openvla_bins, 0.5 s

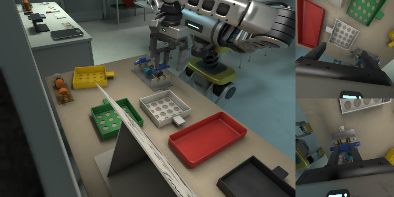R 61 -152 877, -4 79 61, -85 29 -44, 35. L 61 -129 653, -4 79 61, -68 -47 57, 110. Base. Camera 520, 3 -80 -61

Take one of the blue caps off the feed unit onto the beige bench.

50 141 123 128 128 128 58 128 128 128 128 128 128 255 128 128 128
